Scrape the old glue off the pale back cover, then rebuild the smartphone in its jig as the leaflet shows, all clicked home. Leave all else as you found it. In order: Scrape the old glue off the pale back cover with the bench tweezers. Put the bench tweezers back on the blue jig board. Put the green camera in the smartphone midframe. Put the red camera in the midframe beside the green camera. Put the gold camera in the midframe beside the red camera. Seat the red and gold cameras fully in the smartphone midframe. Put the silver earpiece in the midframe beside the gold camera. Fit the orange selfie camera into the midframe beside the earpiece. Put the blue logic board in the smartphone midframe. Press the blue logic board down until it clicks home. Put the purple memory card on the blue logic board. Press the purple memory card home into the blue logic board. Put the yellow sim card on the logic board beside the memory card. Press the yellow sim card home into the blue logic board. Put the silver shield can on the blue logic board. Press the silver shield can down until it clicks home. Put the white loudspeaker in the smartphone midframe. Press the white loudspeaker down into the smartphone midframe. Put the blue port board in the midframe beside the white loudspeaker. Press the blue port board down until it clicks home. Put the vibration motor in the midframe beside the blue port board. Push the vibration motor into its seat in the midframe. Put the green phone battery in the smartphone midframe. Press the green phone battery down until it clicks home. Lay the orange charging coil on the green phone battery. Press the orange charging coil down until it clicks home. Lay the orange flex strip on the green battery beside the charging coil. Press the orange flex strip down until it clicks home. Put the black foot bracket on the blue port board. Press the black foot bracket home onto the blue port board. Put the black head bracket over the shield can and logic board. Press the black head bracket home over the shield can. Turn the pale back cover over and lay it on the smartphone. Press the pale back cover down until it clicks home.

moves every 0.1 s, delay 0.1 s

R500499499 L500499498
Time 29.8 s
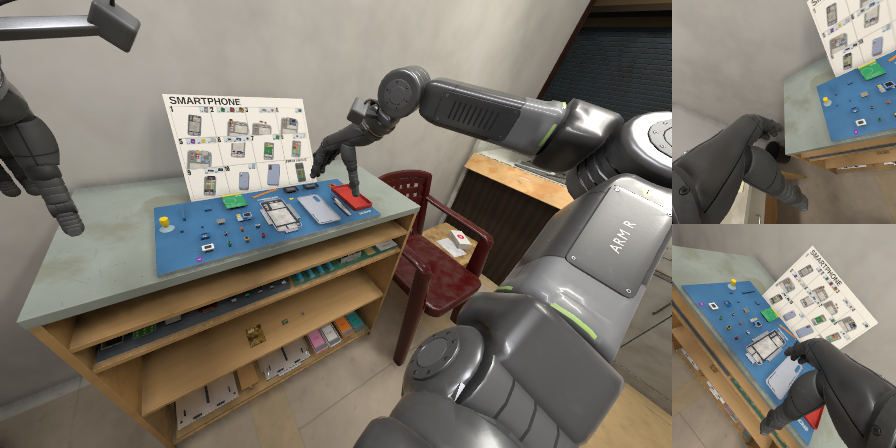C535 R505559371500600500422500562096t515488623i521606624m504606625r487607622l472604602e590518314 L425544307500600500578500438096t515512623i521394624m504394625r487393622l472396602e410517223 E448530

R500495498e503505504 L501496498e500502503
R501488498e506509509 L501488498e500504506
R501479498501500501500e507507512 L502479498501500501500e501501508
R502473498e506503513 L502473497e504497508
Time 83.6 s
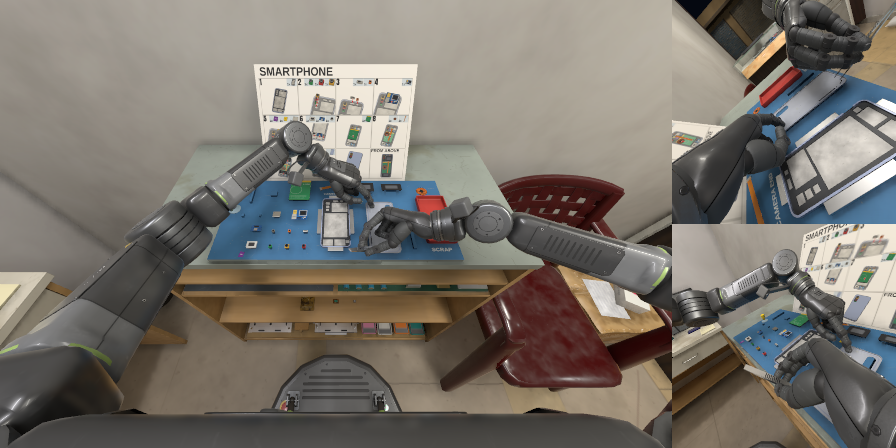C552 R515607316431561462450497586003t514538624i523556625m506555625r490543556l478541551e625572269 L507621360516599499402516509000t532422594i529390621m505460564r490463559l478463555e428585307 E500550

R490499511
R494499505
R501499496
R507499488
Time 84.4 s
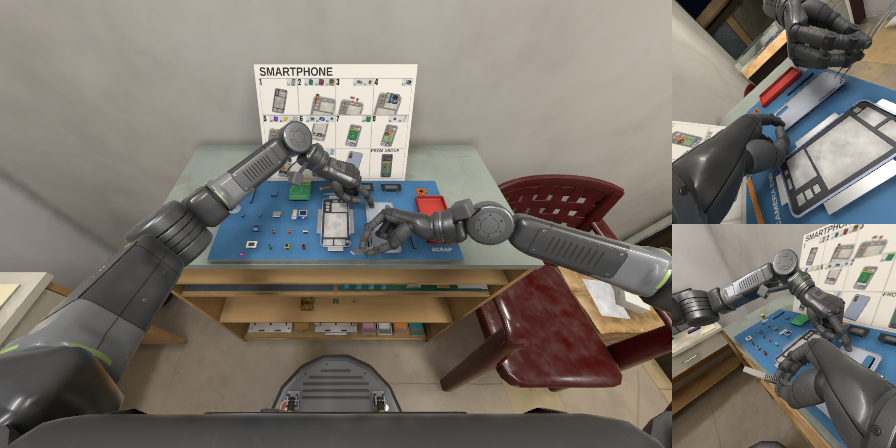C552 R515607315430561462450497586003t513538624i523555624m506556625r490543556l478541551e625572269 L507621360516599499402516509000t532422594i529390622m505460564r490463559l478463555e428585307 E500550

R488500514
R492499508 Li500507502
R500499497
R507499488 Li499507502
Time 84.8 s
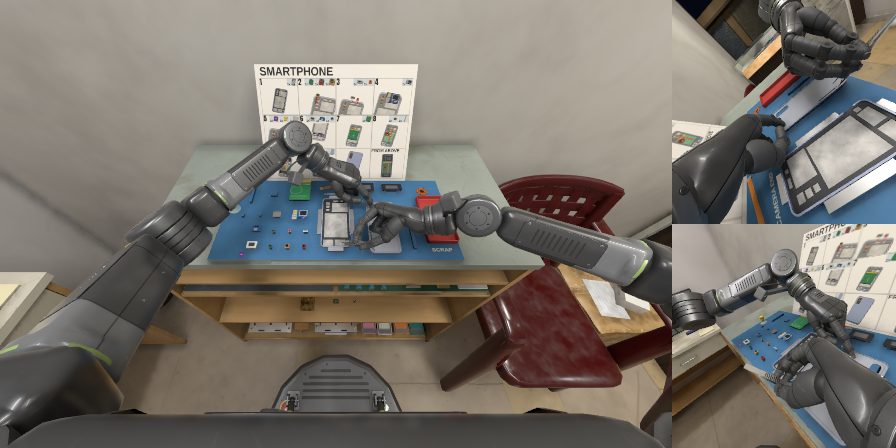C552 R512607319431561461450497586003t514537624i524555625m506555625r490543556l478541551e623573273 L508621360516599498402516509000t532422594i529390622m505460564r490463559l478463555e428585307 E500550

R510499485 Li499504501
R505499490 Li499504501
R497500501 Li499505501
R490500510e493501512
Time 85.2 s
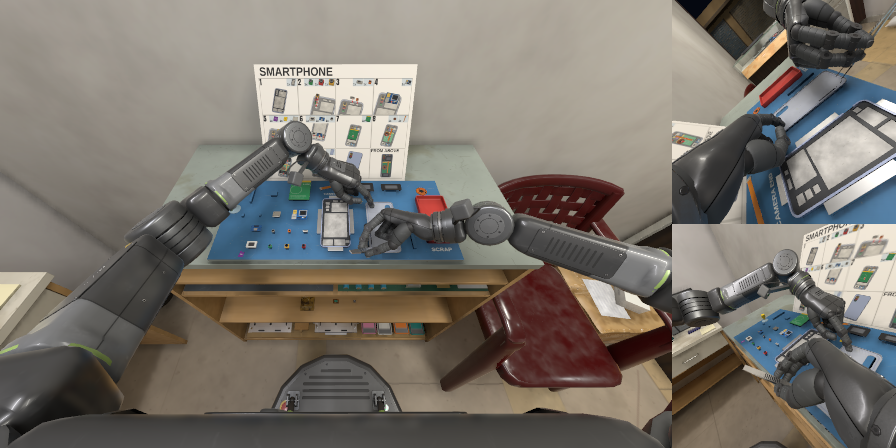C552 R515607315430561462450497586003t514537624i524555625m506555625r490543556l478541551e625572269 L507621360516599499402516509000t532422594i529390621m505460564r490463559l478463555e428585307 E500550

R488499514e491502515
Re495501509
R500499497
R507499488500500501500 Li499506503
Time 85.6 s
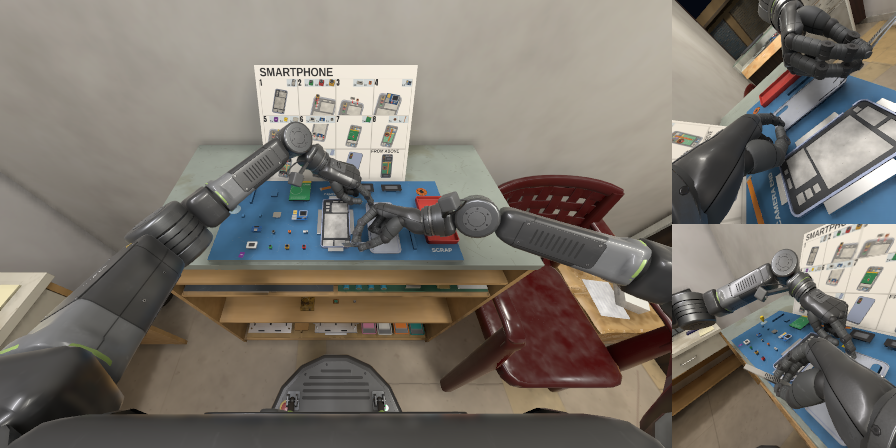C552 R512608319431561461450497586003t514537624i524555625m506555625r490543556l478541551e623573273 L508621360516599498402516509000t532422594i529390621m505460564r490463559l478463555e428585307 E500550

R510499484
Rt503516494m500494498
R498499500 Li500506502
R492499508
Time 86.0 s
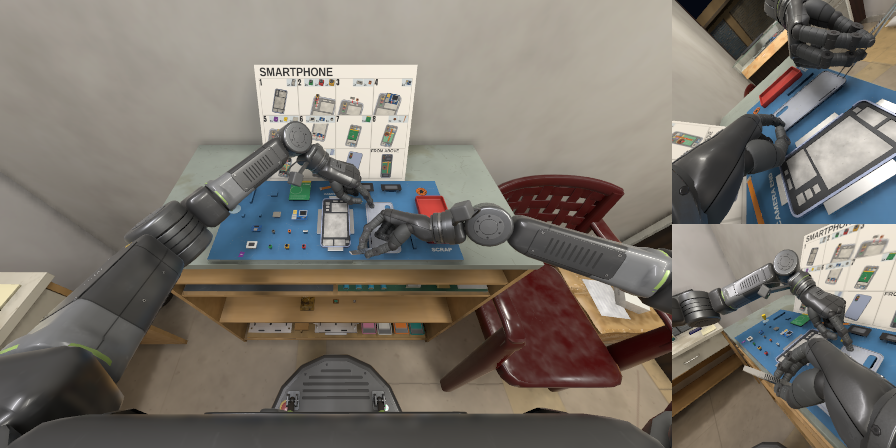C552 R515607315430560462450496586003t514537624i524555625m507556625r490543556l478541551e625572269 L507621360516599499402516509000t532422594i528390622m505460564r490463559l478463555e428585307 E500550

R490499511
R493496510
R497489506501499499500
R505487505505495497500
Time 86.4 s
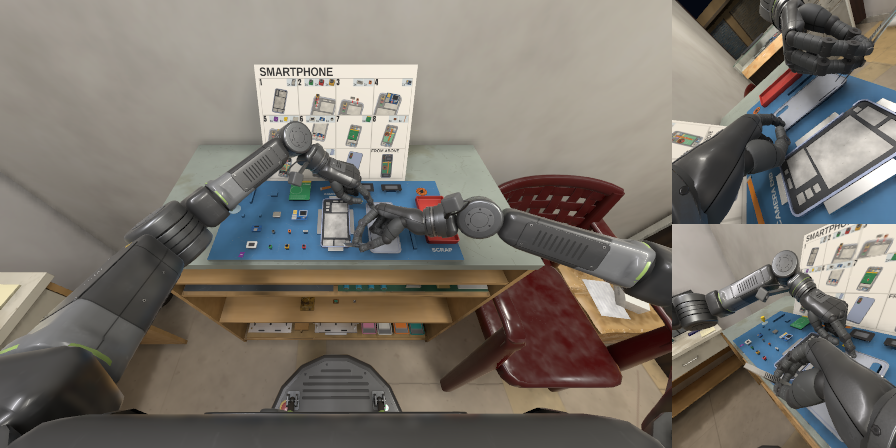C552 R512607318430560461449497586003t515537624i524556625m507555625r490543556l478541551e623573272 L508621360516599499402516509000t532422594i529390621m505460564r490463559l478463555e428585307 E500550

R513492508511488495500
R521499512517483493500m499492497 Li499506502
R524502514519480492500
R525503514520478491500
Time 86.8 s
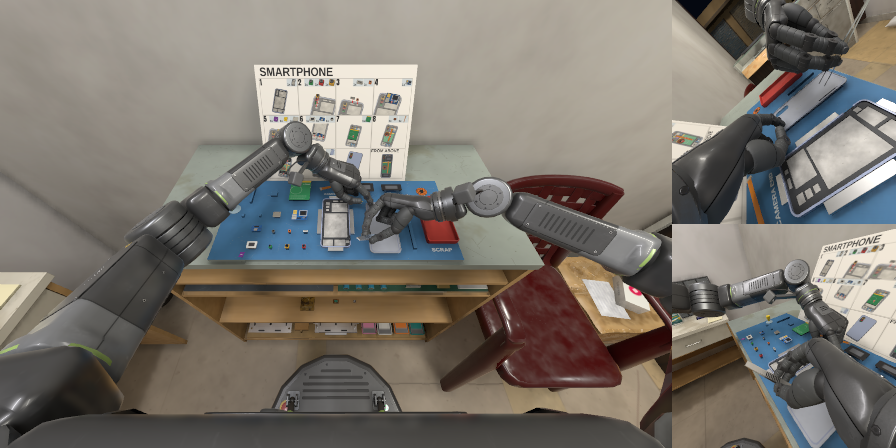C552 R519605322441571461435488575003t515538624i524555625m507555626r490543556l478541551e623573273 L507621360516599499402516509000t532422594i529390621m505460564r490463559l478463555e428585307 E500550

R525504514521478490500e496497508
R525504514521478490500
R527504514521478490500
R526503514521477491500
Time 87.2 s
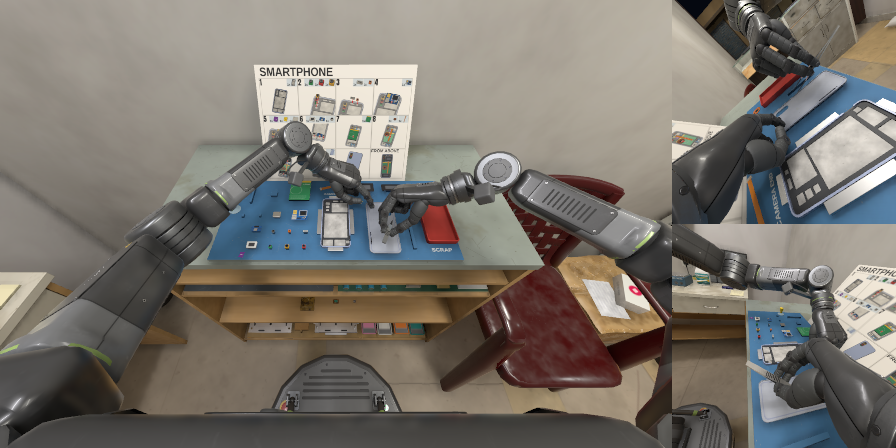C552 R530607328462587469415480548003t515538624i524555625m507555626r490543556l478541551e621572276 L507621360516599499402516509000t532422594i529390621m505460564r490463559l478463555e428585307 E500550

R526504513521477491500
R525504512520478491500
R523505511518481491500
R517507508514486493500
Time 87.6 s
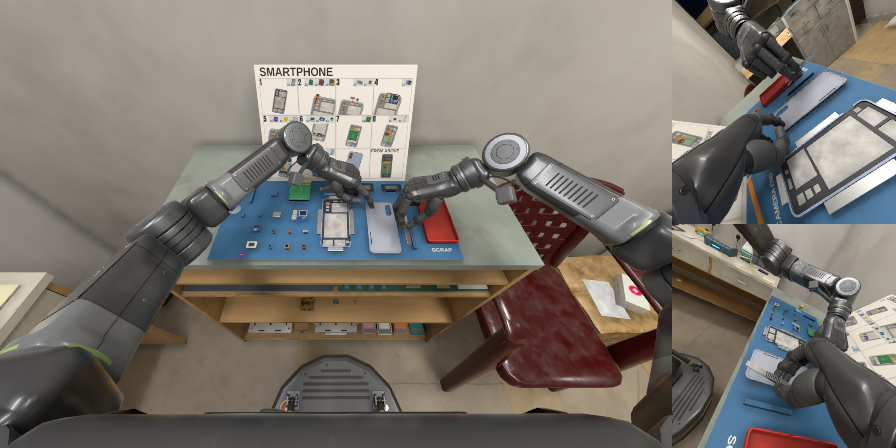C552 R541610334480597487403482515003t515538624i524555625m507555626r490543556l478541551e620572278 L507621360516599499402516509000t532422594i529390621m505460564r490463559l478463555e428585307 E500550

R509513505508492496500
R503513501
R500508500501499499500
hold
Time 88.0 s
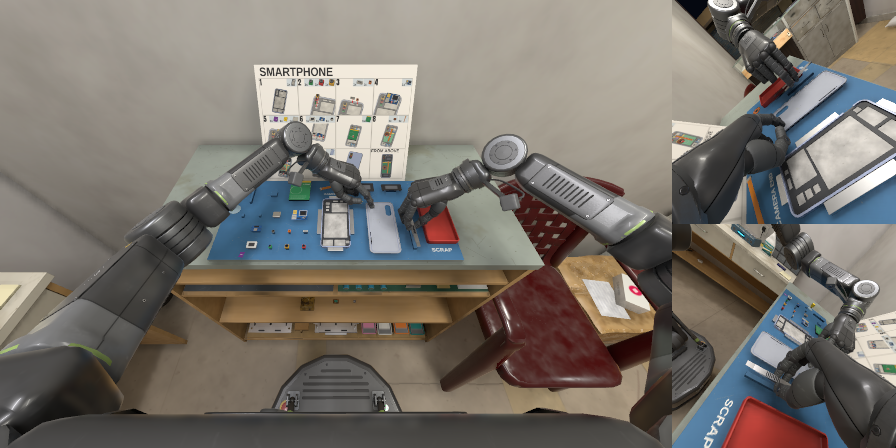C552 R545615336486599495401486503003t515538624i524555625m507555626r490543556l478541551e619573278 L507621360516599499402516509000t532422594i529390621m505460564r490463559l478463555e428585307 E500550

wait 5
R499498499
Ri498492497m499492495
hold
hold
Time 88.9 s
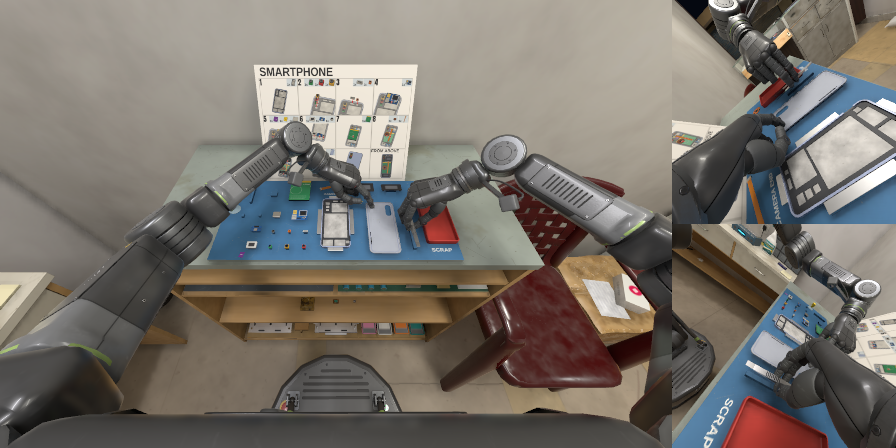C552 R545615337487599495401487503003t515538624i524555625m507555626r490543556l478541551e619573279 L507621360516599499402516509000t532422594i529390621m505460564r490463559l478463555e428585307 E500550

hold
R499493499
R498489499500501501500
R495489498497506503500e503495498
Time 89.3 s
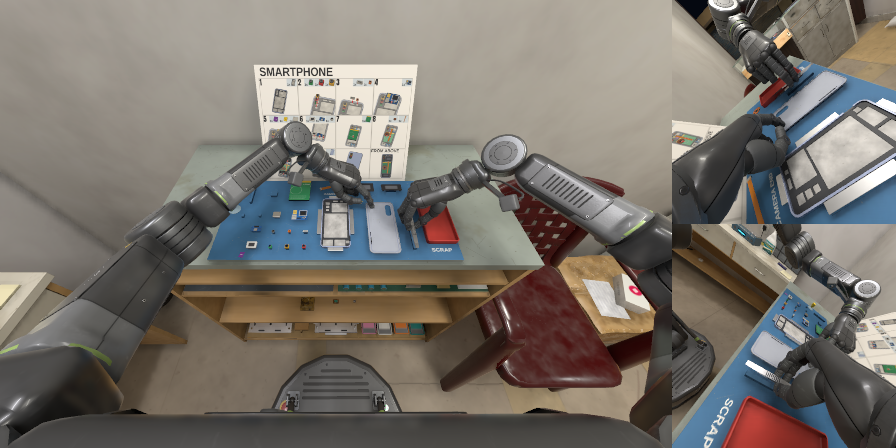C552 R545614336487599495401487503003t515538624i524556625m506555625r490543556l478541551e619573279 L507621360516599499402516509000t532422594i529390621m505460564r490463559l478463555e428585307 E500550

R491494496493512506500e505497494
R487496494490518508500 Li499506501
R484496493489522510500
R482495493488524511500
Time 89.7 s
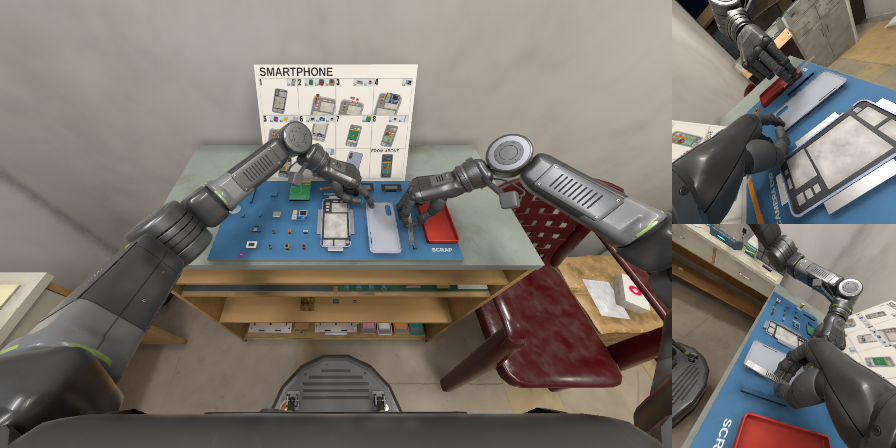C552 R542611335479597490404481518003t515538624i524556625m506555625r490543556l478541551e621571276 L507621360516599498402516509000t532422594i529390621m505460564r490463559l478463555e428585307 E500550

R482495493488525511500 Li499507502
R481496492488525511500
R482496492488525511500
R482496492488525511500 Li499507503
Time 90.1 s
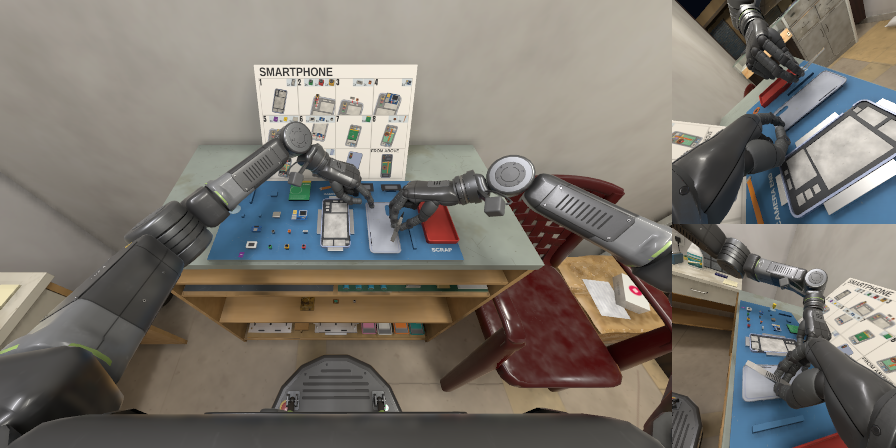C552 R534609333460590485419473552003t515538624i524556625m506555625r490543556l478541551e624572271 L507621360515599498402516509000t532422594i529390620m505460564r490463559l478463555e428585307 E500550

R482496492487525511500
R483497491488523511500
R483496492489521510500
R484496492490520510500 Li499506503
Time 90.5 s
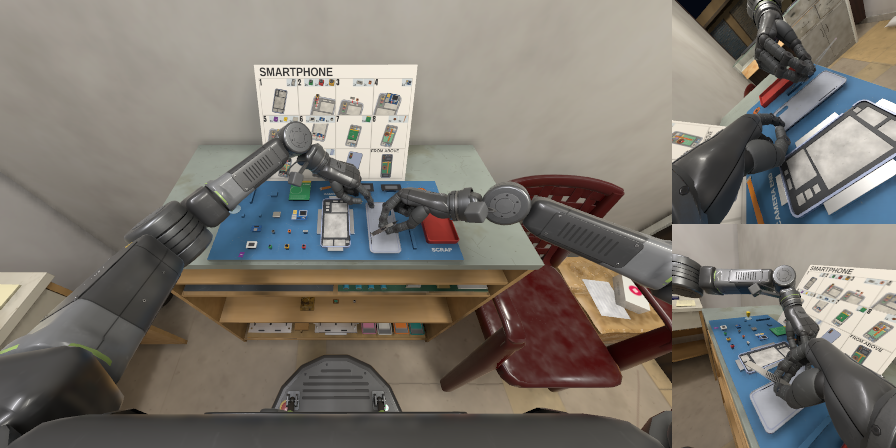C552 R527608330443581486445474580003t515538624i524556625m506555625r490543556l478541551e627571266 L507621360516599499402516509000t532422594i528390621m505460564r490463559l478463555e428585307 E500550

R484496492490520510500e499514493
R484497491489521510500e496528490
R483497491488522510500e491537491 Li500506502
R482496492489524510500t501516494m499493497e487539494 Li500505502
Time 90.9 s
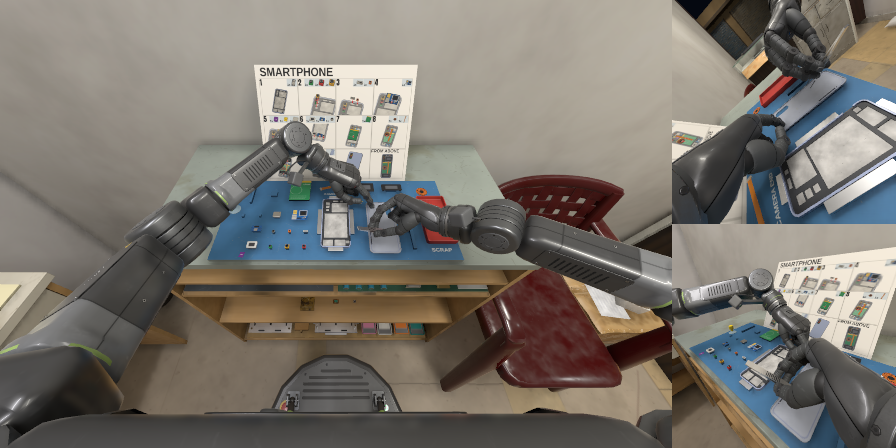C552 R521607327430571493472481594003t515538624i524556625m506555625r490543556l478541551e627575264 L507621360516599499402516509000t532422594i528390622m505460564r490463559l478463555e428585307 E500550

R482496493489523510500e483540496
R485497494490521509500e482537498
R490502496493514506500 Li500504501
R494505497497508504500
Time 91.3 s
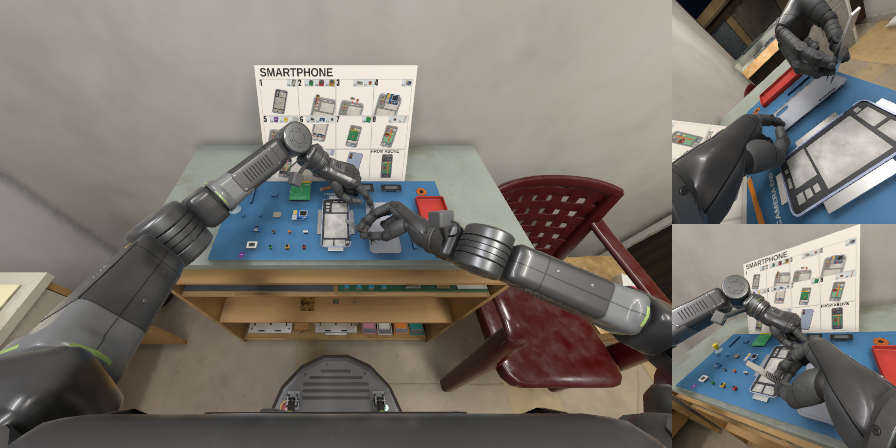C552 R514605325421561506503494600003t515538624i524556625m506555625r490543556l478541551e621590262 L507621360516599499402516509000t532422594i529390622m505460564r490463559l478463555e428585307 E500550

R495506499499503501500 Li500504501
R495504501 Li500506502
R497502509 Li499506502
R498500517
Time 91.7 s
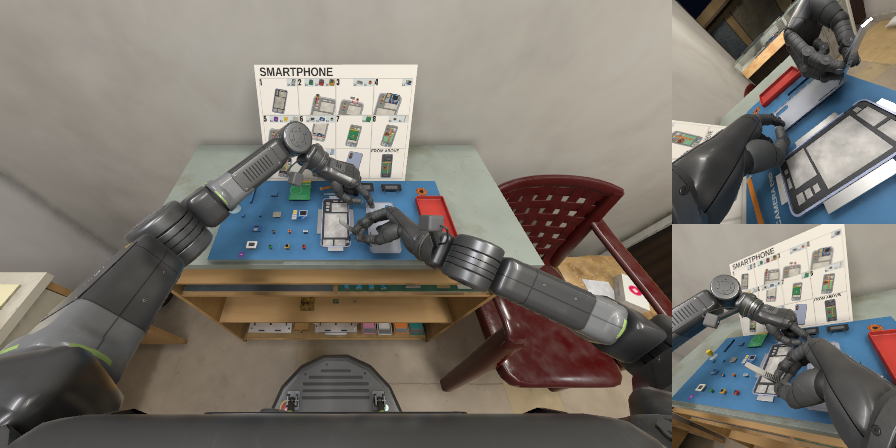C552 R512607324419558510511498599003t515538624i524556625m506555625r490543556l478541551e618595261 L507621360516599499402516509000t532422594i529390621m505460564r490463559l478463555e428585307 E500550

R499500522
R499499523 Li500506502
R500499523
R499499518
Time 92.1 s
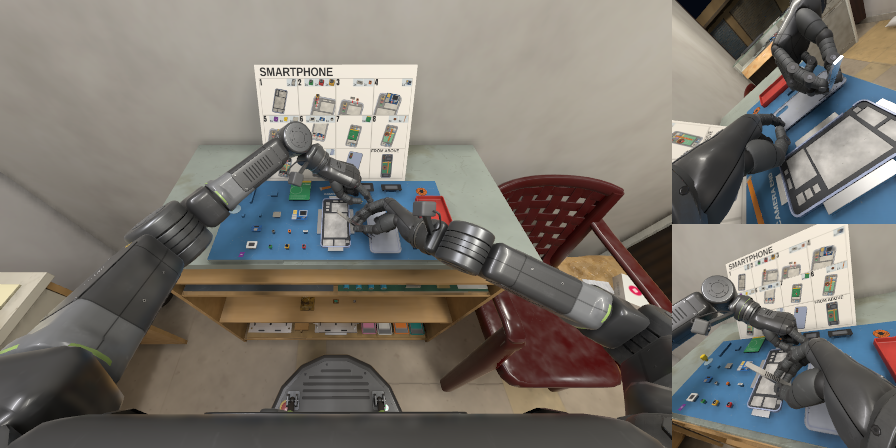C552 R512607332419558510510498599003t515538624i524556625m506555625r490543556l478541551e616596266 L507621360516599499402516509000t532422594i529390621m505460564r490463559l478463555e428585307 E500550

R499500501
R499500483
R500499473
R500499471e508499486
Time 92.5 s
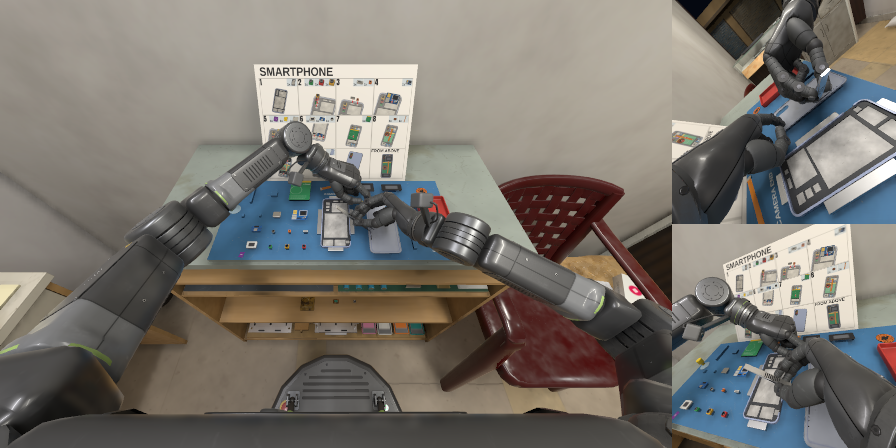C552 R512607334419559510510498599003t515538624i524556625m506555625r490543556l478541551e615596266 L508621360516599498402516509000t532422594i529390621m505460564r490463559l478463555e428585307 E500550

R499499472 Li499507502
R499499477
R498499496
R498499515
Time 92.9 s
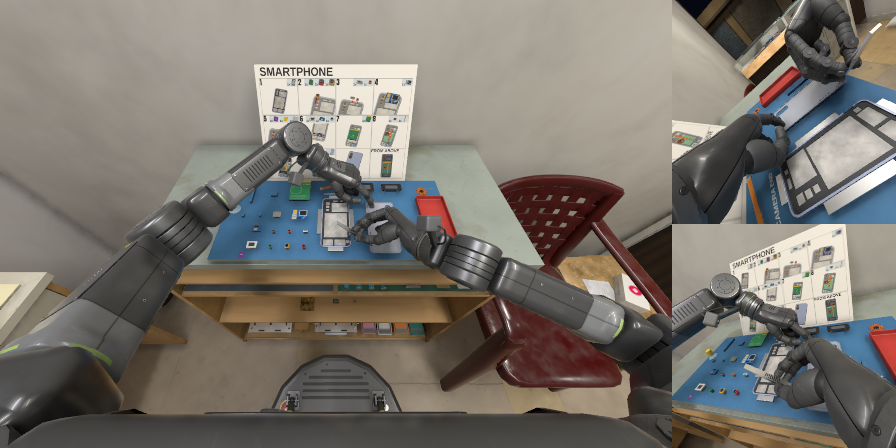C552 R512607323419558510510497599003t515538624i524556625m506555625r490543556l478541551e618596261 L508621360516599499402516509000t532422594i529390621m505460564r490463559l478463555e428585307 E500550

R498499526
R499499528
R499499527
R499500521
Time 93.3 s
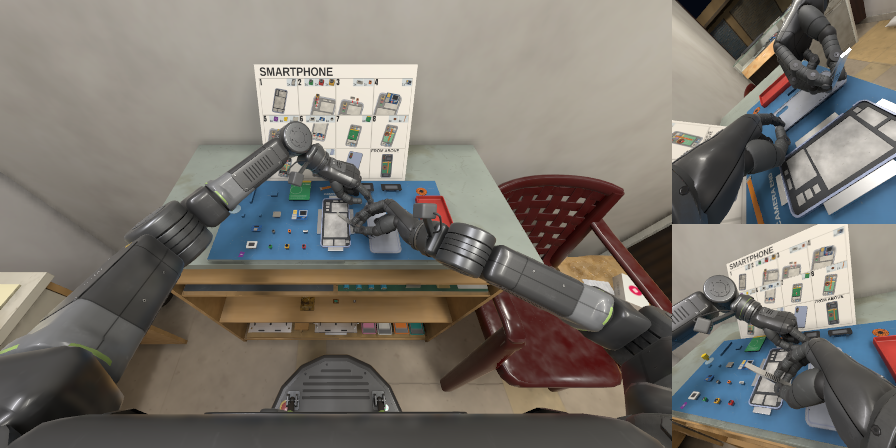C552 R511607331419558510510498599003t515538624i524556625m506555625r490543556l478541551e616596265 L508621360516599499402516509000t532422594i529390621m505460564r490463559l478463555e428585307 E500550

R499500504
R499499485
R500499473
R500499471e508499485
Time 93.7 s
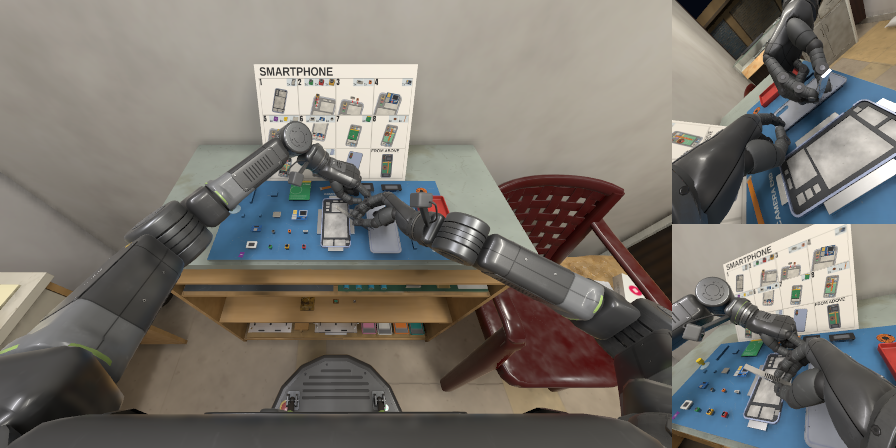C552 R511607334419559510510498599003t515538624i524556625m506555625r490543556l478541551e615596266 L508621360516599498402516509000t532422594i529390621m505460564r490463559l478463555e428585307 E500550

R499499472
R498499477 Li499506503
R498500495
R499500514
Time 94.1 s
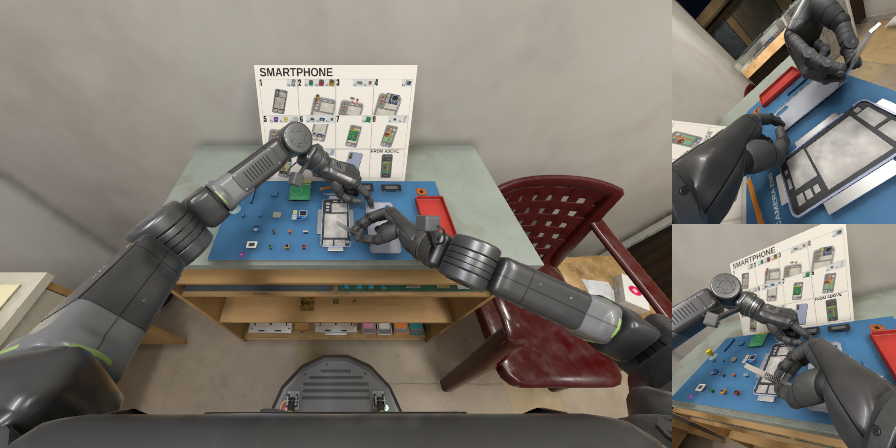C552 R511607323419558510510497599003t515538624i524556625m506555625r490543556l478541551e617596261 L508621360515599499402516509000t532422594i529390621m505460564r490463559l478463555e428585307 E500550

R499499526
R499499528 Li500506502
R499499528
R500499522
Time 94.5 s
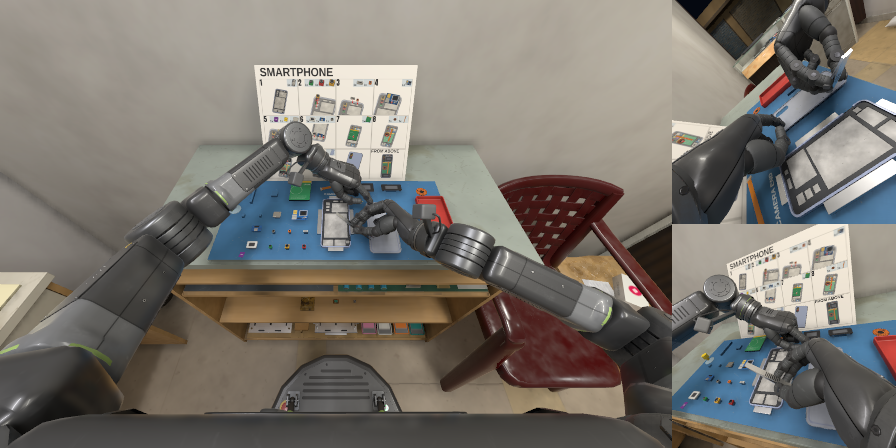C552 R511607331419558510510498599003t515538624i524556625m506555625r490543556l478541551e616596265 L508621360516599499402516509000t532422594i529390622m505460564r490463559l478463555e428585307 E500550

R500499504500500501500 Li500505501
R499499484e505499493
R499500473
R499499471 Li499506502
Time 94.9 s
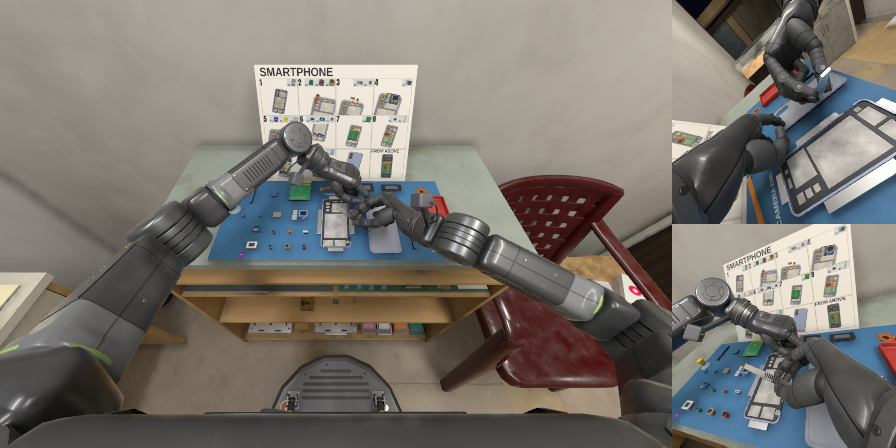C552 R511607334419558509510498599003t515538624i524556625m506555625r490543556l478541551e615596266 L508621360516599498402516509000t532422594i529390621m505460564r490463559l478463555e428585307 E500550

R499499472
R499499475
R499499484
R499499493i498490497
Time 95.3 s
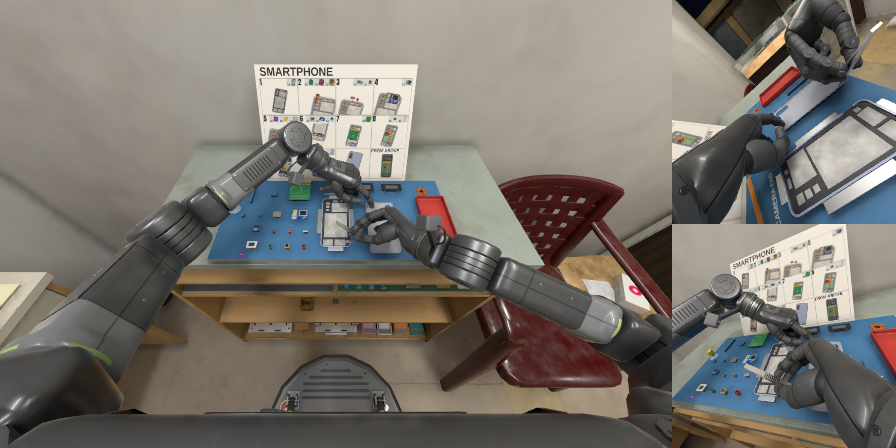C552 R511607323419558510510498599003t515538624i524556625m506555625r490543556l478541551e618596261 L507621360516599499402516509000t532422594i529390621m505460564r490463559l478463555e428585307 E500550

hold
hold
hold
hold
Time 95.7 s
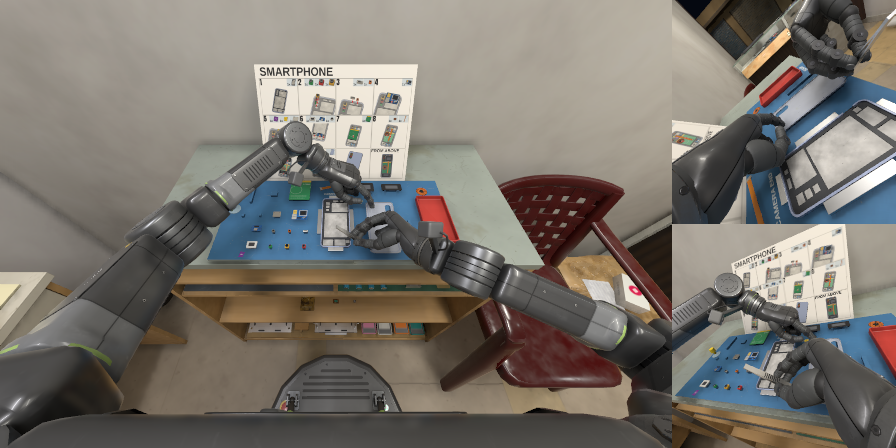C552 R511607321419558510510498599003t514538624i524555626m506555625r490543556l478541551e618596260 L508621360515599499402516509000t532422594i529390621m505460564r490463559l478463555e428585307 E500550

hold
R500500500 Li500507503
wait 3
R499500509
R498500518 Li499506502
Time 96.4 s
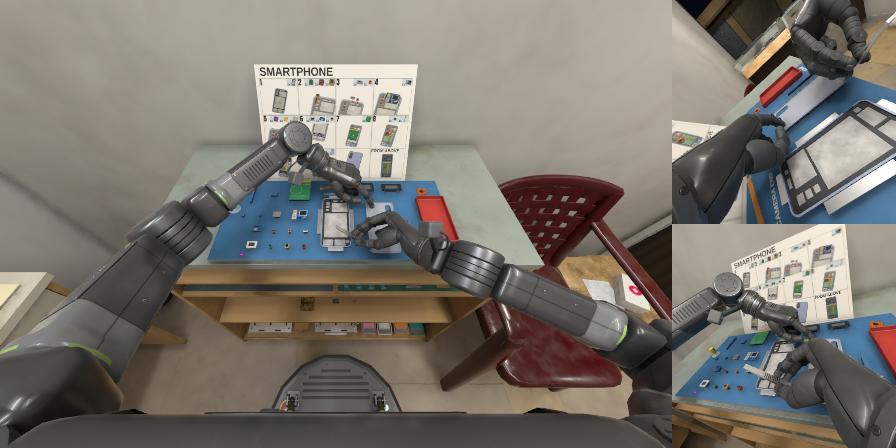C552 R511607322419558510510498599003t515538624i524556626m506555625r490543556l478541551e618596260 L508621360516599499402516509000t532422594i529390622m505460564r490463559l478463555e428585307 E500550

R498499524
R499499524t502515494i497490495m500494497
R500499524
R500498522
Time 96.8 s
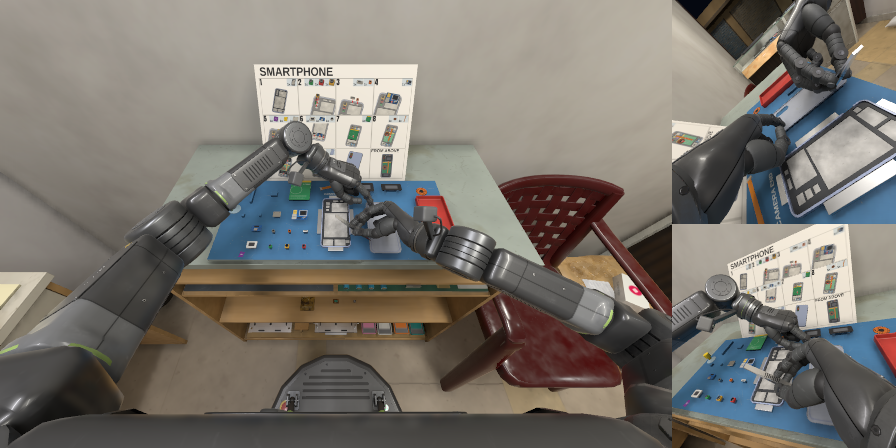C552 R511607330419558509510498599003t515537624i524555625m506555625r490543556l478541551e616596264 L508621360516599499402516509000t532422594i529390622m505460564r490463559l478463555e428585307 E500550

R501492514501499499500
R503487506502496498500
R508489501506489495500e514472505
R513496501509481491500e520462503
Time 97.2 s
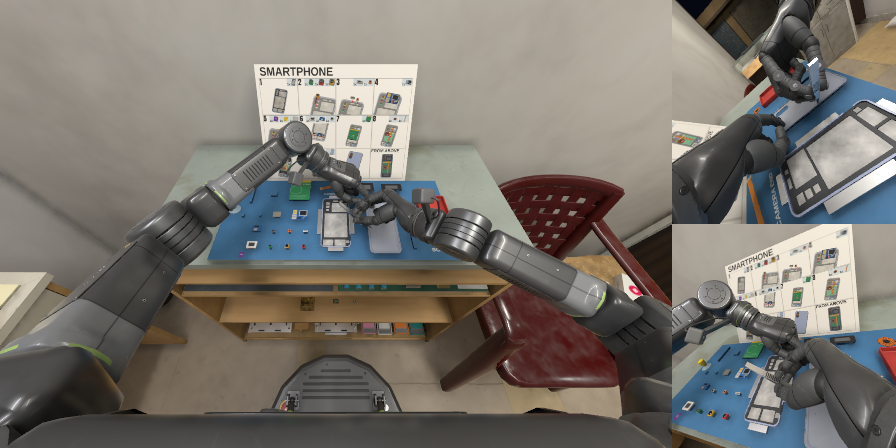C552 R512605336419559508508497600003t515537624i523555624m506555625r490543556l478541551e616594268 L508621360516599499402516509000t532422594i529390622m505460564r490463559l478463555e428585307 E500550

R518501501512476489500e521456502
R520502502513474489500e517454504
R520502502513476490500e513459504 Li500506501
R518501503512478490500e507472504
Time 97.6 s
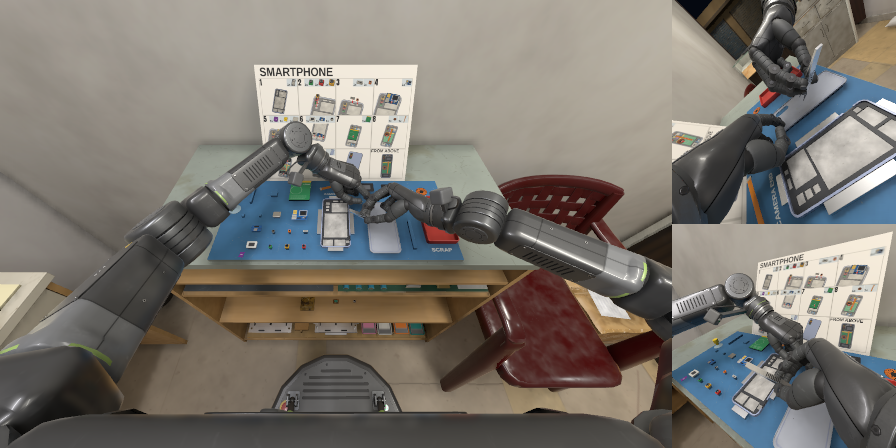C552 R518606336427569495478484596003t514537624i523555624m506555625r490543556l478541551e623578270 L508621360516599499402516509000t532422594i529390622m505460564r490463559l478463555e428585307 E500550

R516502501511478490500e502490502
R517502501512476489500 Li499507502
R517501500513473489500
R518502499513472488500i499492497 Li499508503
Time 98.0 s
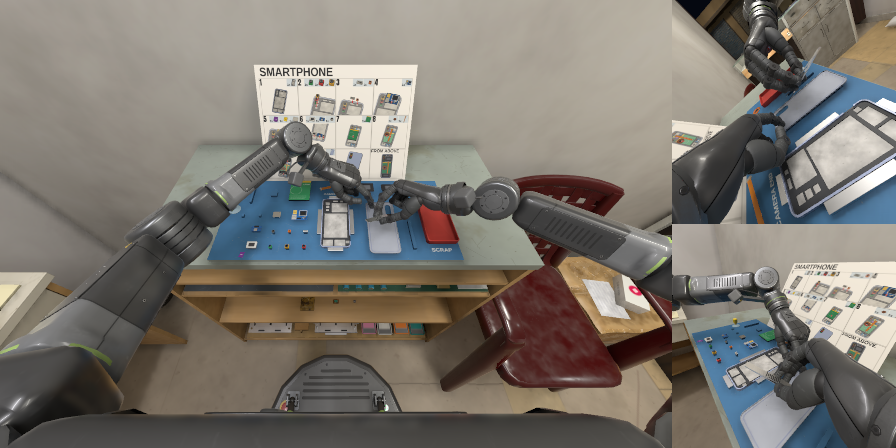C552 R526607337441579486447475581003t514537624i523555624m506555625r490543556l478541551e624572271 L507621360515599499402516509000t532422594i529390621m505460564r490463559l478463555e428585307 E500550

R518502499514472488500
R519503500514473488500
R519503500514473488500 Li499507503
R519503500513473488500
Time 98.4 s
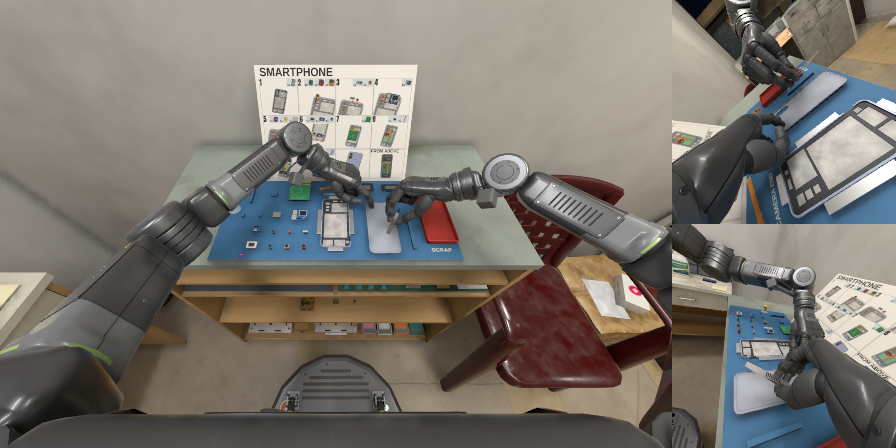C552 R535609336460590483418473551003t515537624i523555625m506555625r490543556l478541551e622573274 L508621360516599499402516509000t532422594i529391621m505460564r490463559l478463555e428585307 E500550

R517503499513474488500 Li499506503
R516504499512476489500e494494512 Li499506502
R513506499510480491500
R508512499506488494500 Li499506502
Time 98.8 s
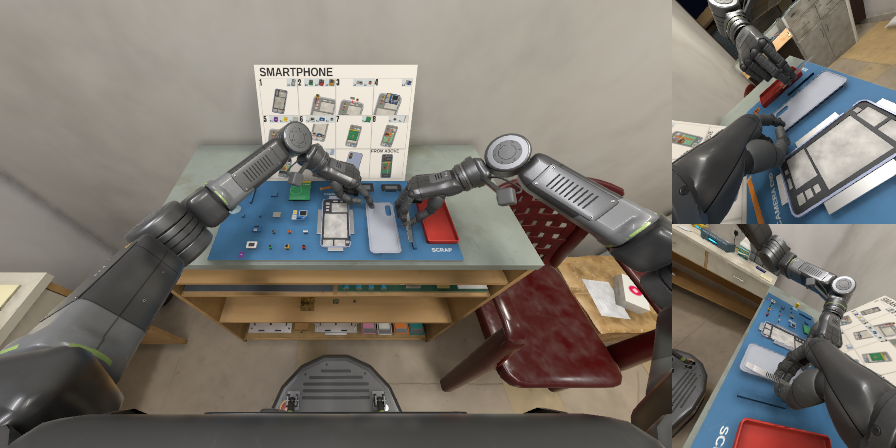C552 R543611337480597490403481514003t515537624i523555625m506555625r490543556l478541551e620572278 L507621360516599499402516509000t532422594i529390622m505460564r490463559l478463555e428585307 E500550

R503513499
hold
hold
R499499500
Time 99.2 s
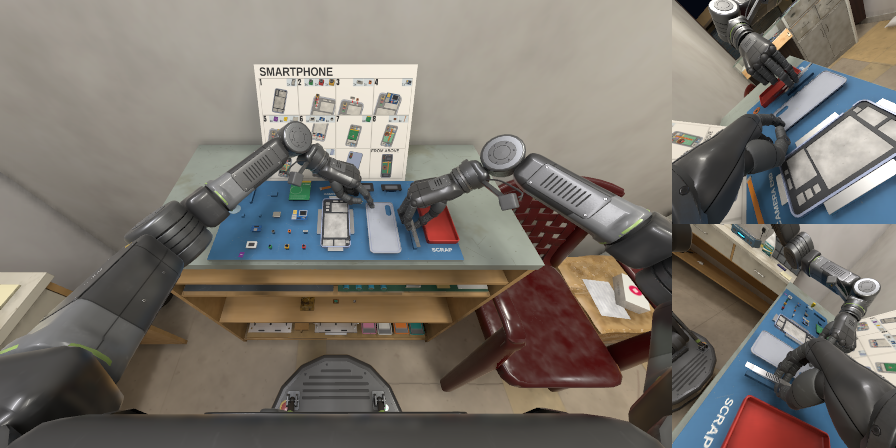C552 R545615337486599493401486503003t515537624i523555625m506555625r490543556l478541551e619573279 L507621360516599498402516509000t532422594i529390622m505460564r490463559l478463555e428585307 E500550

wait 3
L500498498
L501492498
L501484499i500506501
L499478499
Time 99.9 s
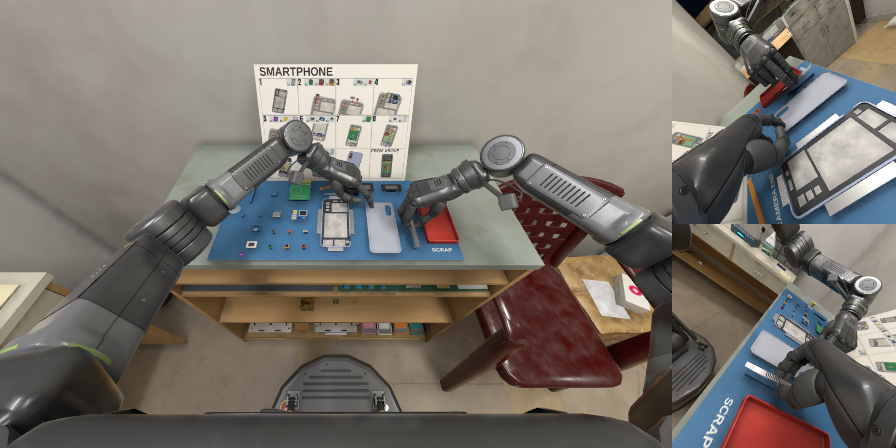C552 R545615337486599493401486503003t515537624i523555625m506555625r490543556l478541551e619573279 L508620359515599498401515509000t532422594i528393623m505460564r490463559l478463555e428584307 E500550

L498475499i501496498
L497479499i500494498
L498486499
Li500497500
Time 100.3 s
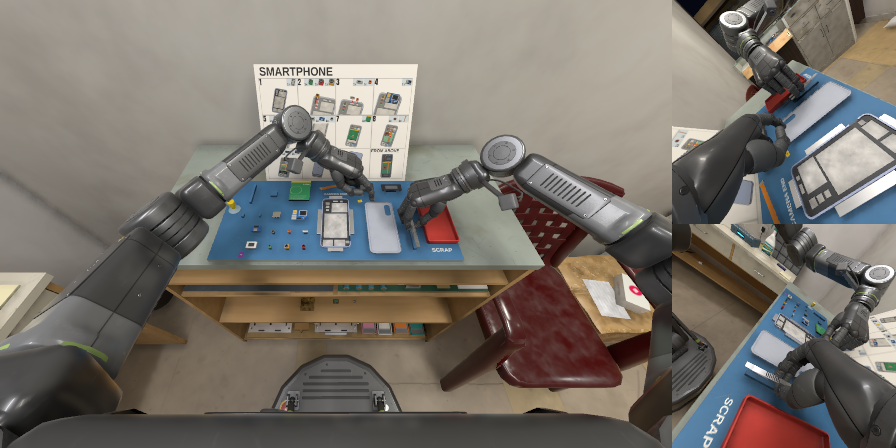C552 R545615337486599493401486503003t515537624i523555625m506555625r490543556l478541551e619573279 L508612359514599499401514509000t532422594i529393622m505460564r490463559l478463555e427580308 E500550

hold
hold
Lt500502502i499500500
Lt499515516i496501501m500500502
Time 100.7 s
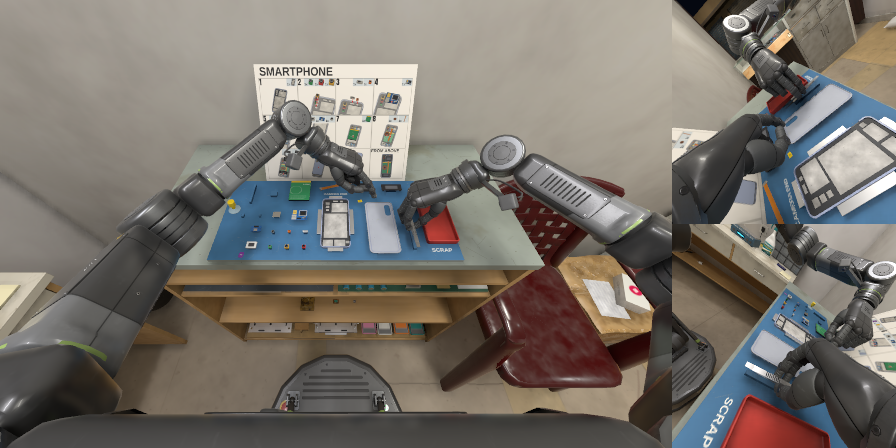C552 R545615337486599493401486503003t515537624i523555625m506555625r490543556l478541551e619573279 L507611359514599499401514509000t532422594i529390622m505460564r490463559l478463555e427580308 E500550

Lt493547531i491503501m501499505r500499501l500499500
Lt489573529i490504502m501498507r500498505l501499502
Lt486573514i492504501m501499506r500499505
Lt488548500i495502501m500497506l501500502
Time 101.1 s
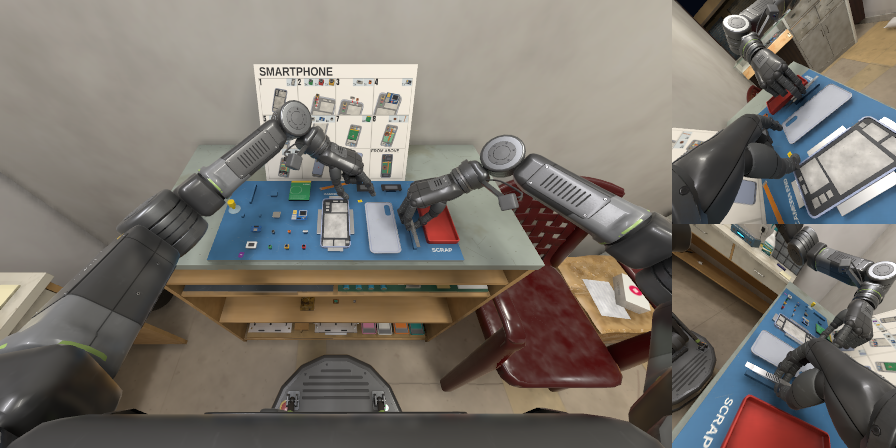C552 R545615337486599493401486503003t515537624i523555625m506555625r490543556l478541551e619573279 L507611359514599499401514509034t525475627i519392623m506459569r490461562l478462556e427580308 E500550

Lt492525495m500498504r500500502l501500502
Lr500499501
Lr500499501
R499502498 L495499497500496500500t499491501i499505502r500499501l500499502
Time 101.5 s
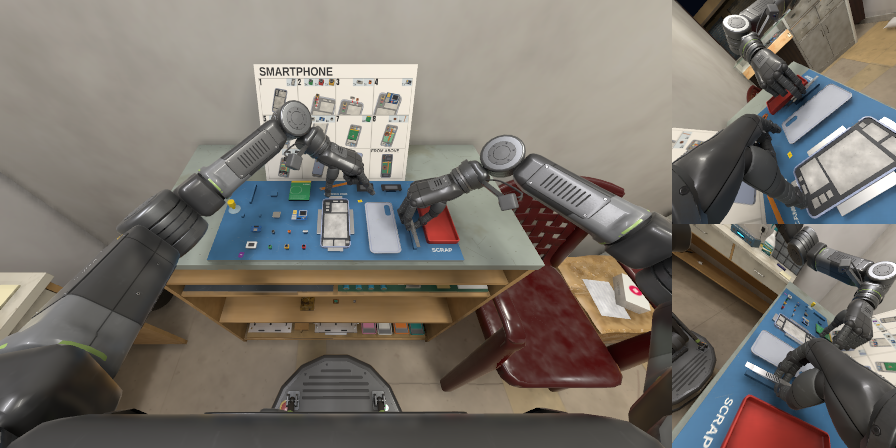C552 R545615337486599493401486503003t515537624i523555625m506555625r490543556l478541551e619573279 L507611359514599499401514509071t515511623i516394624m506456574r490461565l479462558e427580308 E500550

R498507498501500498500 L489498492500491501500t500485501i499511502r500499501
R498509498 L484498488499486501500t500485498i499511501l500499501
R498507498 L482498486499483501500t500488493i500510500
R499504498 L482499486499482501500t500489486
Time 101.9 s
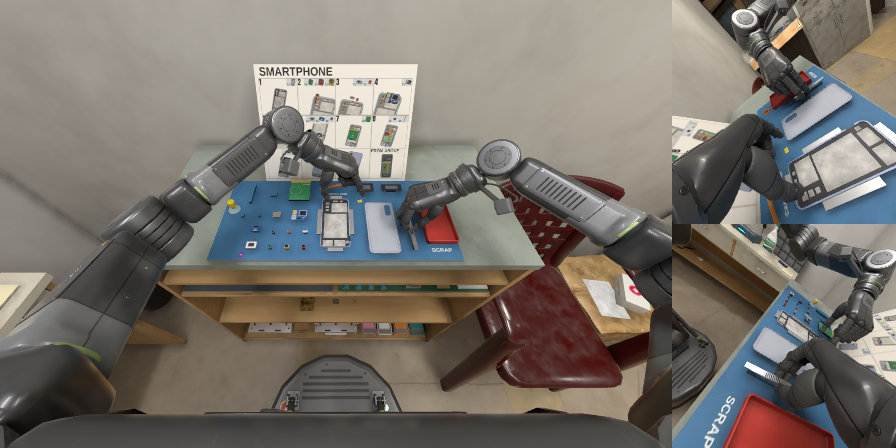C552 R545618336487599494401488503003t515537624i523555625m506555625r490543556l478541551e618573279 L503610357513599500401513495050t515496623i515406627m506456574r490460566l479461560e421581306 E500550

R499504498 L482499486499483501500t501490485i500508491e470501487
R499504499t501508498i499496499m500497499 L482499487499483500500t501490489i500511484e471499487
Rt501500500i500499500m500499500 L482499487499483500500t502488494i501511483e473500487
Rt500499500i500501500m500501500 L482499486499483501500t501490498i501509490
